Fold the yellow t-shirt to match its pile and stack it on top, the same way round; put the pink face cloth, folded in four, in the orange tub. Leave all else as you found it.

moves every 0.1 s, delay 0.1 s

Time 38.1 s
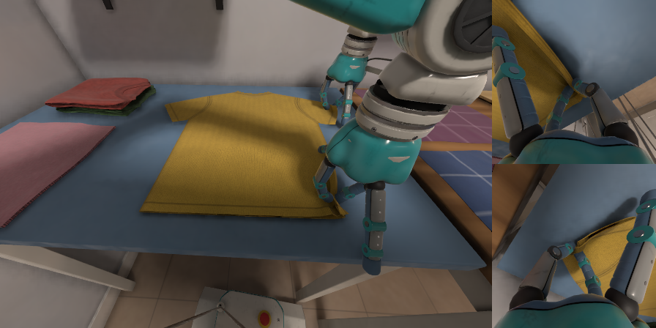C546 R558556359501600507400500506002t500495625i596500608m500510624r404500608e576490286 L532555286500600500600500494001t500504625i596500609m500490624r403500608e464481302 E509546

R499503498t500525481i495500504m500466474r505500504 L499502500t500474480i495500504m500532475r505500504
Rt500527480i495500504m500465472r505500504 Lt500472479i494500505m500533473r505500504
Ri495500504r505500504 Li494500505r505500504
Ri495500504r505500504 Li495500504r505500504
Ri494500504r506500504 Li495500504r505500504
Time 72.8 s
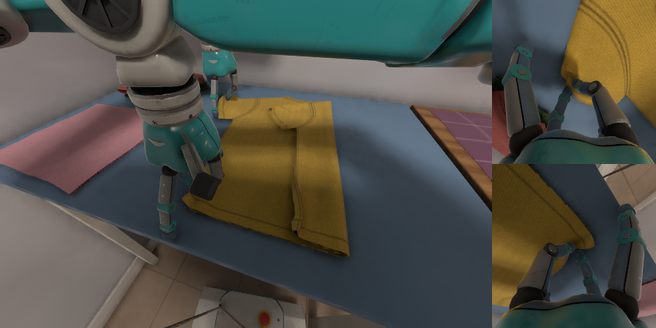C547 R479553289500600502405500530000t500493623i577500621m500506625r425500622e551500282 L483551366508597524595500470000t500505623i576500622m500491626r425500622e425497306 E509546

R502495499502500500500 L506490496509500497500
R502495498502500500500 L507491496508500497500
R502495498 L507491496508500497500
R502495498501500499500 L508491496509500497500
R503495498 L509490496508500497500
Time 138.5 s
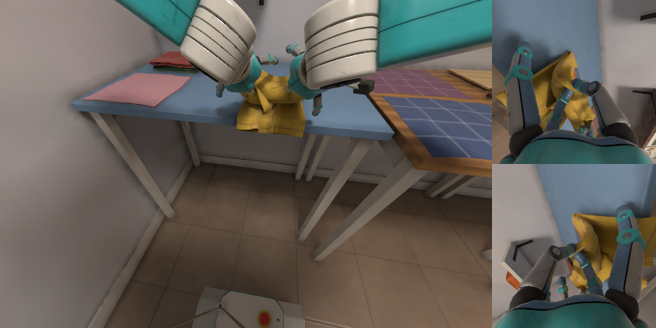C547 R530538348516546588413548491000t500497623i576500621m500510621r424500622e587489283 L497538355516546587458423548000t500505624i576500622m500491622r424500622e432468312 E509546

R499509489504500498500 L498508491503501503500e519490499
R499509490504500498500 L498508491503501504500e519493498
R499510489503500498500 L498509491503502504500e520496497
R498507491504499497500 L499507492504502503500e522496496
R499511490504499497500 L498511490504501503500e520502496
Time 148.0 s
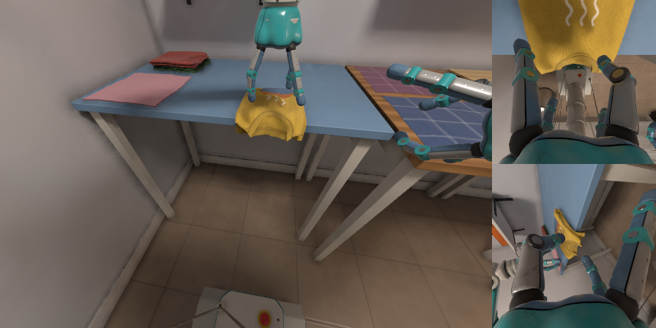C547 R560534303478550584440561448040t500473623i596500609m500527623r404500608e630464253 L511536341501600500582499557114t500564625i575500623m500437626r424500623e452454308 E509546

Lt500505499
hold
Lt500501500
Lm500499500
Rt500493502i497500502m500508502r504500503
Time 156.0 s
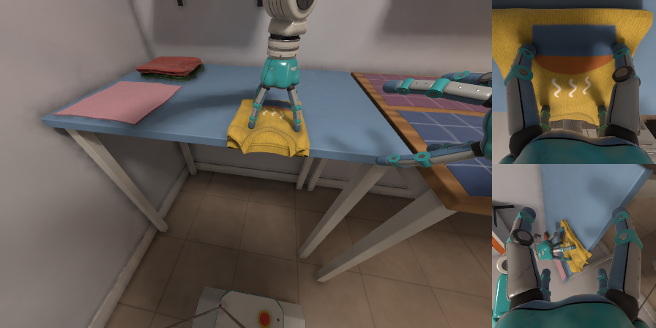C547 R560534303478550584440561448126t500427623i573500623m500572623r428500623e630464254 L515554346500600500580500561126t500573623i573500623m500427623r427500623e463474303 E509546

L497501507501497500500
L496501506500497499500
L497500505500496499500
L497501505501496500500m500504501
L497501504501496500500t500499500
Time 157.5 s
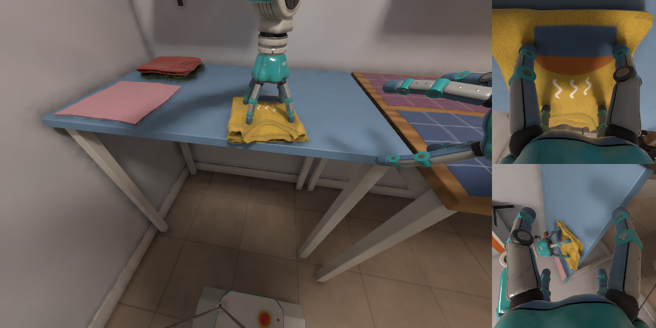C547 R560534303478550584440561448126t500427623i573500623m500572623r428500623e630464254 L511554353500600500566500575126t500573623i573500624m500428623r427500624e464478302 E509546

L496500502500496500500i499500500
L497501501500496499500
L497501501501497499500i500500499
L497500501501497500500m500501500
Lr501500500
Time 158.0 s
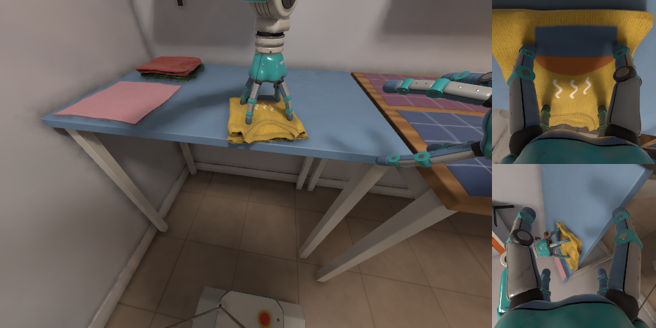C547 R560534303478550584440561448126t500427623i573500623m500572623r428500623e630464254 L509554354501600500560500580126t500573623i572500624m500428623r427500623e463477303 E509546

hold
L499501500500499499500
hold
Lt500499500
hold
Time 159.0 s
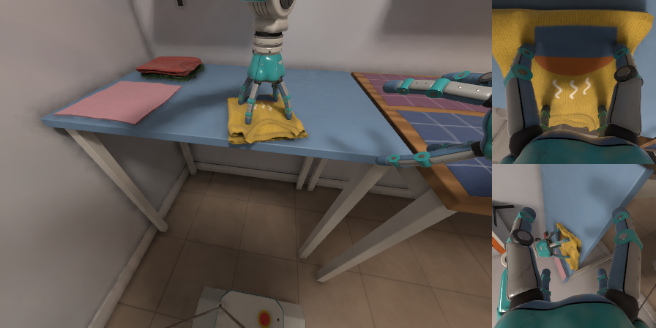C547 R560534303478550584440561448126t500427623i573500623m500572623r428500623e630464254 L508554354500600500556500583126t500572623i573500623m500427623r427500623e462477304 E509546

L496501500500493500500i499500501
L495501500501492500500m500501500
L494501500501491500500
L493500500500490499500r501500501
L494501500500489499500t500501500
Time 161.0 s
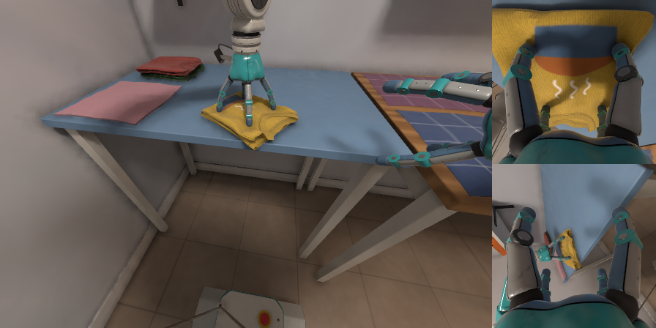C547 R560534303478550584440561448126t500427623i573500623m500572623r428500623e630464254 L497554355500600500490500600126t500572623i573500623m500427623r427500623e450469309 E509546

L494501497500490500500
L494500496500490500500i500500501
L493500495500490500500
L493501495500489500500i499500501
L493501494500489500500
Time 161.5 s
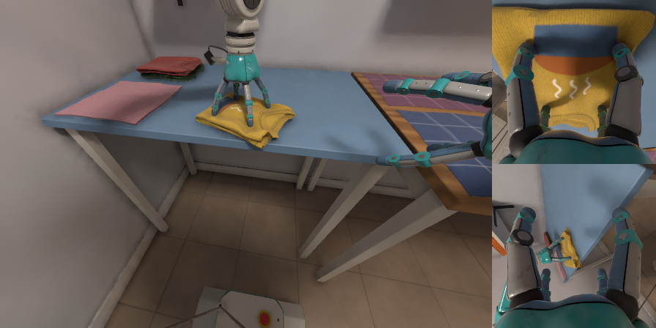C547 R560534303478550584440561448126t500427623i573500623m500572623r428500623e630464253 L494554353500600500470500595126t500573623i574500623m500427623r428500623e446466310 E509546

L492500493500490500500m500500501
L492501492500490500500i499500500
L492501491500490500500i499500500
L492501488500491500500r501500500
L491501485500492500500r500500501
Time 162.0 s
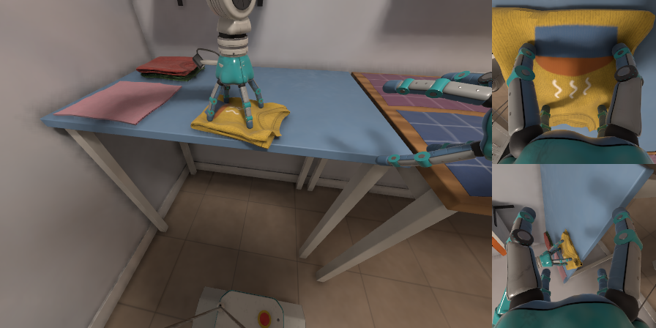C547 R560534303478550584440561448126t500427623i573500623m500572623r428500623e630464253 L490554350500600500453500588126t500573623i572500623m500427623r427500623e442461311 E509546

L492500484500493500500m500501500r500500501
L493501485500494501500r501500500
L494501488500496501500m500501500r501500500
L496501491500498500500
L497501495500499500500
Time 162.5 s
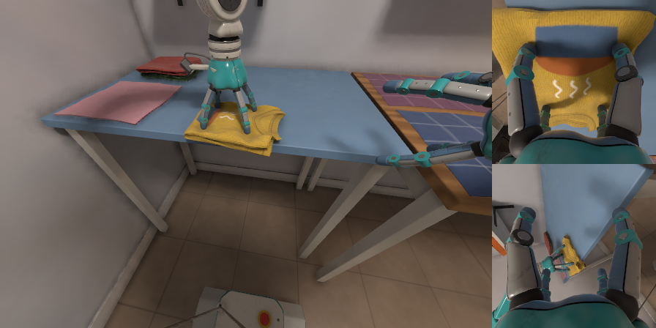C547 R560534303478550584440561448126t500427623i573500623m500572623r428500623e630464253 L487554344500600500444500583126t500573623i572500623m500427623r427500623e439456311 E509546

hold
Lr501500500
hold
L500497499
L500493499
L499487499
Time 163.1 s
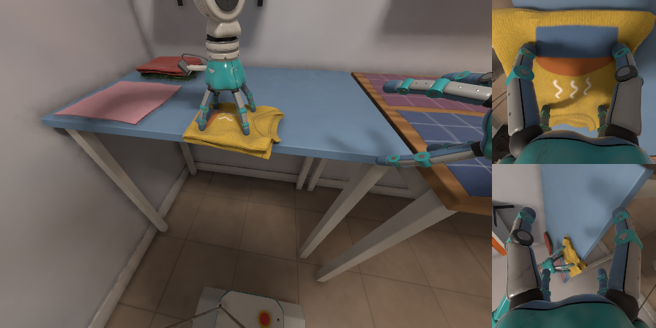C547 R560534303478550584440561448126t500427623i573500623m500572623r428500623e630464253 L486554343500600500443500582126t500573623i572500623m500427623r427500623e438455311 E509546

L499479499
L499473499501500500500
L498473499502499500500
L497474499504499500500
L494476498507500499500
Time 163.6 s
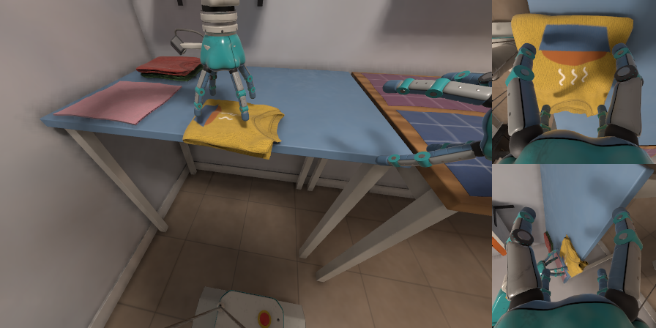C547 R560534303478550584440561448126t500427623i573500623m500572623r428500623e630464253 L486542343500600502443498582126t500573623i572500623m500428623r428500623e435445310 E509546

L491476496508500499500
L488477495508500499500
L485478494508500499500
L482479493508500498500
L479480492508500498500e478477489
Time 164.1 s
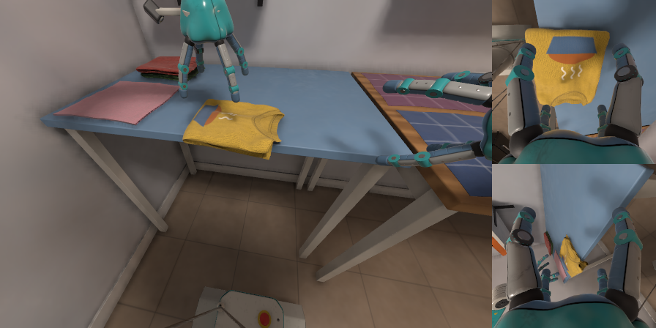C547 R560534303478550584440561448126t500427623i573500623m500572623r428500623e630464253 L480532341502599515443488581126t500573623i572500623m500428623r428500623e430432306 E509546

L477481492508500499500e470485491
L478483493508500499500e469490492
L482487494506500499500e476492492
L488491496504500500500e483497495
L494495498
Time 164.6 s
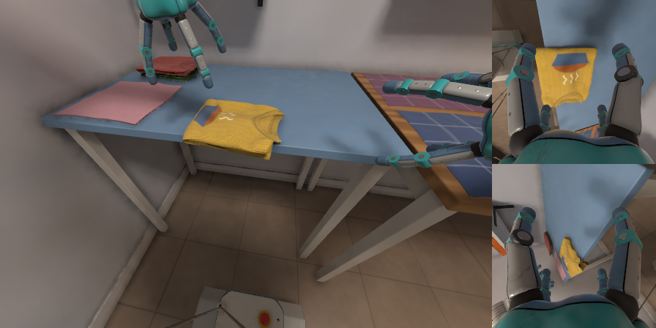C547 R560534303478550584440561448126t500427623i573500623m500572623r428500623e630464253 L469522338505595530442478579126t500573623i572500623m500428623r428500623e415423300 E509546

L498498499500500500500
L500499499
hold
hold
hold
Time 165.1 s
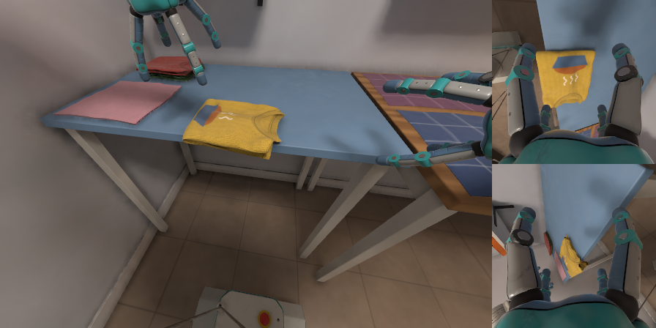C547 R560534303478550584440561448126t500427623i573500623m500572623r428500623e630464253 L468522338505595531442478579126t500573623i572500623m500428623r428500623e414423300 E509546

L499499499
hold
hold
L500499499
hold
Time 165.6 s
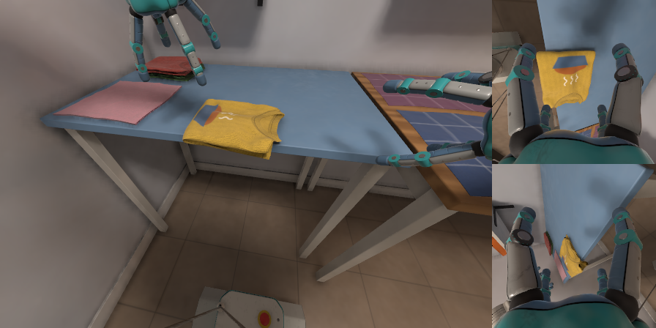C547 R560534303478550584440561448126t500427623i573500623m500572623r428500623e630464253 L468522338505595531442478579126t500573623i572500623m500428623r428500623e414423300 E509546

hold
L501500498
L504502496498502498500
L508506491496504496500
L512510487494506494500
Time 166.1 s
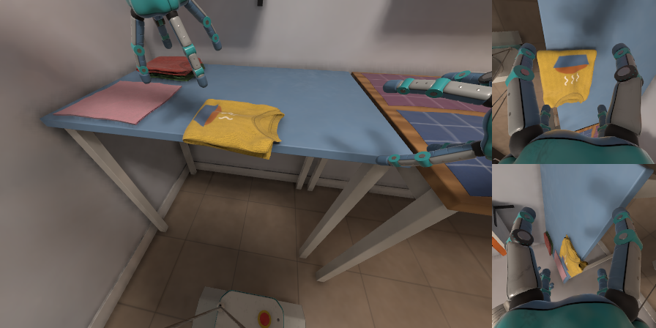C547 R560534303478550584440561448126t500427623i573500623m500572623r428500623e630464253 L469523337508596528443481580126t500573623i572500623m500428623r428500623e413425301 E509546

L517514482492508491500e497512506
L522515478490509488500e495516507
L526515475489510485500e493521509
L529513473490511481500e490525509
L532511473491511478500e489529509
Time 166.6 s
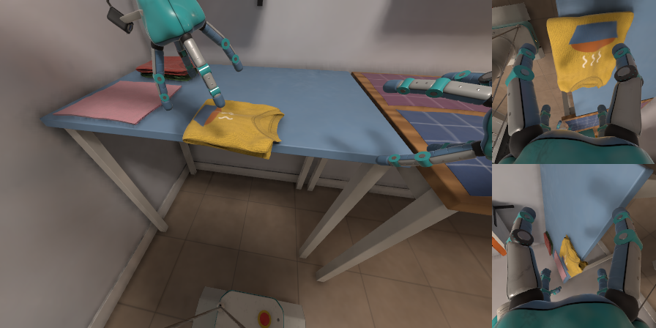C547 R560534303478550584440561448126t500427623i573500623m500572623r428500623e630464253 L481531325531595509456506590126t500573623i572500623m500428623r428500623e411435305 E509546

L535507474493510475500e488533508
L536501477496508473500e488535507
L534497479499506471500e485536505
L531492483503504470500e487539503
L527489488508501471500e486541502
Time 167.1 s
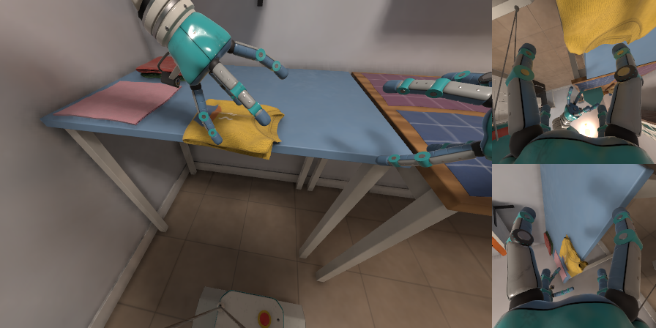C547 R560534303478550584440561448126t500427623i573500623m500572623r428500623e630464253 L501533312573568493480530593126t500573623i572500623m500428623r428500623e405453309 E509546

L523486492512498472500e485541499
L518484494515495474500e487542497
L511482498518491477500e486542494
L505481502520487480500e487540492
L498482504521483484500e489541490
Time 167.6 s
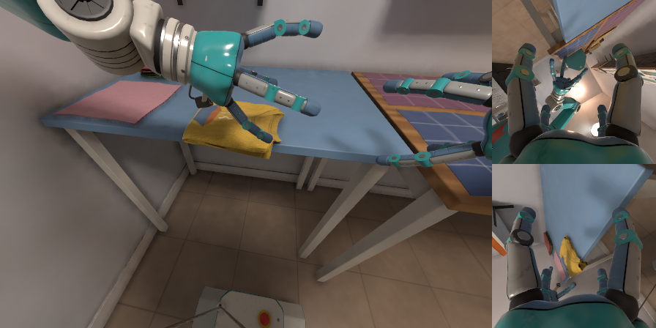C547 R560534303478550584440561448126t500427623i573500623m500572623r428500623e630464253 L511524310595526514482512598126t500573623i572500623m500428623r428500623e398475306 E509546

L492484506521480488500e489540488
L485487509520478493500e489538486
L478490510519476498500e489536484
L473493510517474502500e490535482
L469497509514473506500e491533481
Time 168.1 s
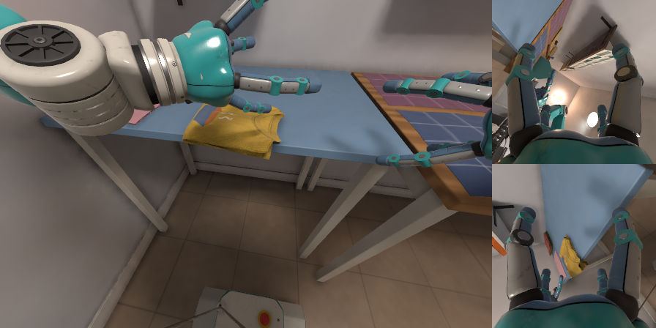C547 R560534303478550584440561448126t500427623i573500623m500572623r428500623e630464253 L504517315583501556445482582126t500572623i572500623m500428623r428500623e392494299 E509546

L465501507511474510500e491530480
L463504505508475513500e491528480
L462506503505476514500e493525480
L463508500502478515500e494522480
L465509498500481516500e494520481
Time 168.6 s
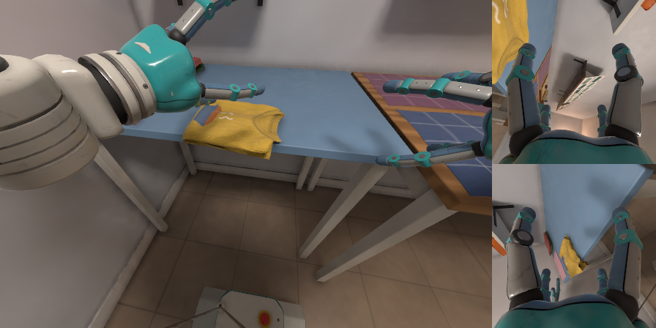C547 R560534303478550584440561448126t500427623i573500623m500572623r428500623e630464253 L483519320549504587423456545126t500572623i572500623m500428623r428500623e387508288 E509546

L467510496499483516500e495517483
L470509495498485514500e496515484
L474507494497488513500e496512486
L479506494497491511500e497510489
L483505495497493509500e498507491
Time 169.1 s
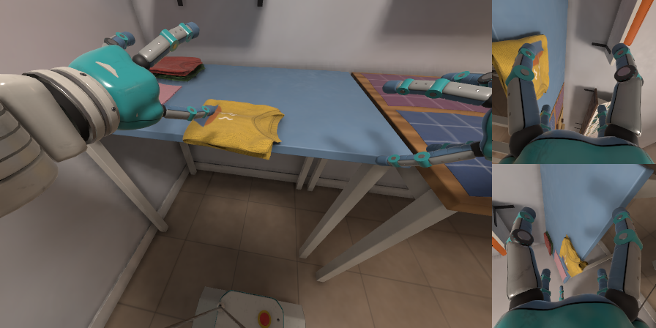C547 R560534303478550584440561448126t500427623i573500623m500572623r428500623e630464254 L466524318520517596428436527126t500572623i572500623m500428623r428500623e384515280 E509546

L488503496498495506500e499505493
L494501497499497503500
L498500499
hold
hold
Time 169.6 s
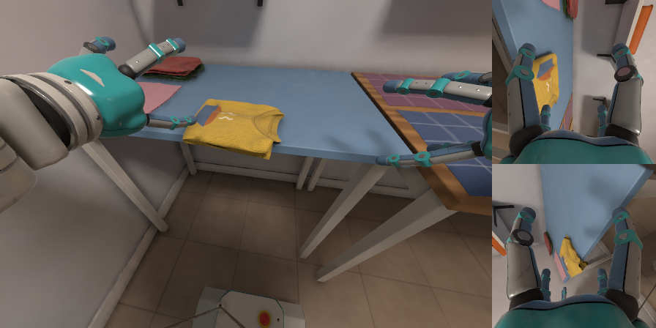C547 R560534303478550584440561448126t500427623i573500623m500572623r428500623e630464253 L461526317513521597432431524126t500572623i572500623m500428623r428500623e383517278 E509546

L500499499
Rt500504500i497500500m500497500r503500500 Lt500496500i497500500m500503500r504500500
R497501499501500500500t500512500i488500500m500489500r511500500 L500501499t500488500i489500500m500511500r512500500
R492503498502501500500t500512500m500489500r511500500 L500503498t500488500i489500500m500511500r512500500
R487505496503502501500t500510500i489500499m500490499r511500499 L500506497501500500500t500490500i490500500m500510500r511500500
R482507495504502501500t500507500i490500499m500490499r510500499 L501509497t500493500i490500500m500510500r511500500
R479509495505502501500t500506500i489500500m500490500r511500500 L501511497501500500500t500495500i490500500m500510500r511500500
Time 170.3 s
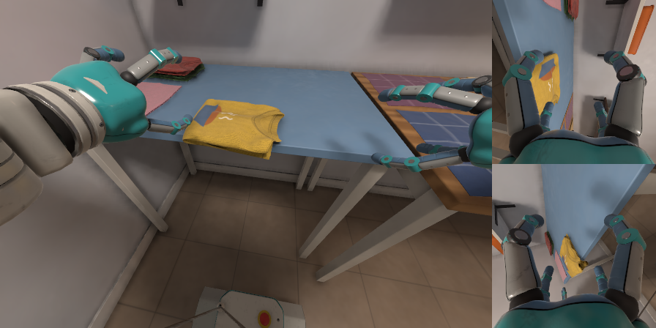C547 R556536302479547586439562451106t500441623i559500623m500559623r441500623e627472259 L461529316513520597432431523106t500559623i560500624m500440624r441500623e384518277 E509546

R476510496506502501500t500505500i489500500m500488500r511500500 L501512497502500500500t500495500i490500500m500510500r511500500
R475511496506503501500t500505500i494500500m500495500r505500500 L501513497502500500500t500495500i491500500m500509500r504500500
R475511496506503501500t500506500i495500500m500496500r505500500e473536516 L502513497t500493500i496500500m500503500r504500500
R475511496507502501500t500505500i499500500m500499500r501500500e472534513 L502513498502500500500t500493500i496500500m500504500
R475511497506502501500t500502500i489500499m500489499r511500499 L502513498t500498500i492500499m500508499r510500499
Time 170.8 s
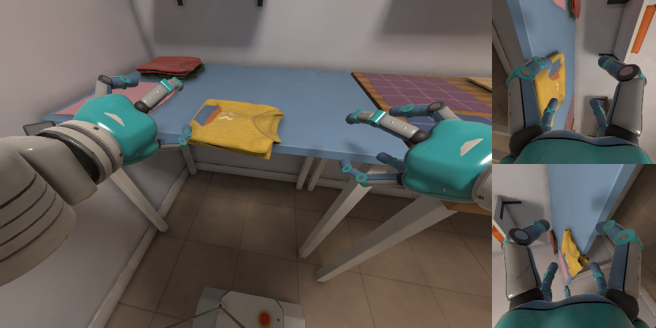C547 R543542300482537591436566461086t500449623i548500623m500549623r452500623e614491267 L462536314513517598432430521085t500550623i548500624m500452624r452500623e384521274 E509546

R475510498506503501500t500499500i499500500m500498500r502500500 L501513498501500500500t500502500i499500500m500501500r501500500
R475510500506503501500t500500499i499500500m500499500r501500500 L501512498502500500500t500501500i499500500m500501500r501500500
R475510501506503501500t500503499i504500500r497500500 L502513498t500497500i502500500m500498500r497500500
R475510502506503501500t500504500i502500500r498500500 L503513499501500500500r498500500
R475510502506502501500m500501500e471521502 L502513499502500499500
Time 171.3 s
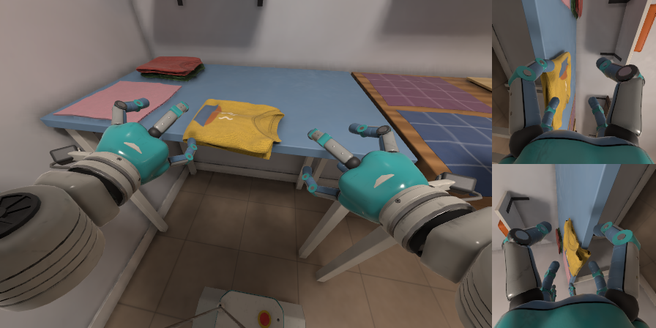C547 R529548300487526596433569472080t500452623i545500623m500545623r455500623e599507269 L463544314513514598432430519080t500548623i545500623m500455624r455500623e386525271 E509546

R475510503506502501500e471519502 L502513500502500499500i501500500
R475509504505503501500e471518500 L503513500502500500500
R475510504505503501500 L503513499502500500500
R475509504505502500500 L502512499502500500500
R475509503505502500500 L502513500502500500500e507504500
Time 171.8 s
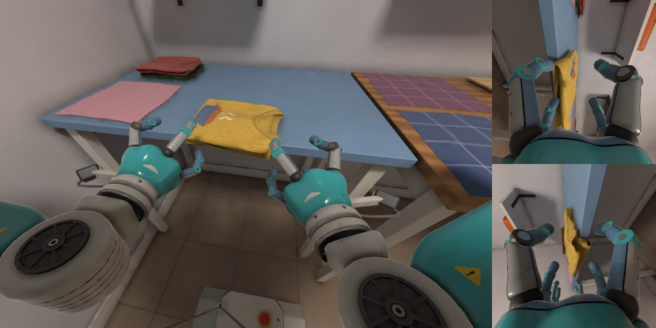C547 R517553303491516598431570482079t500454623i546500623m500546623r454500623e586515269 L465551314513511599431430516079t500546623i546500623m500454623r454500623e388527269 E509546

R478508503505502501500 L503512501502500500500
R480507503504502501500 L503510501
R484506502503502500500 L502507500501500500500
R489503502502501500500 L501505500
R495501501 L501502500
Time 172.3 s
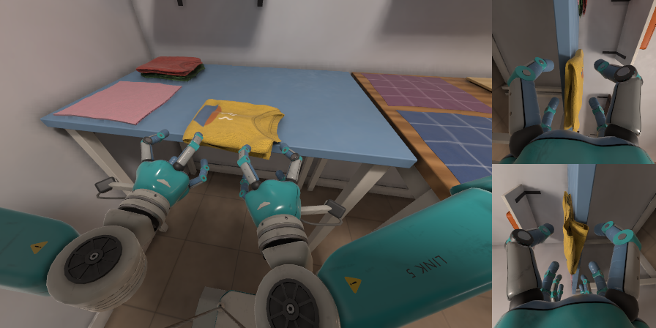C547 R505558305495508600430571491079t500454623i546500623m500546623r454500623e571523267 L466557314513507599431429514079t500546623i546500623m500454623r454500623e391529269 E509546

hold
R499499499
hold
Rt500497500i503500500m500503500r497500500
R500499502501500500500t500494500i506500500m500506500r494500500 L500499502
R499500505t500495500i505500500 L500499505
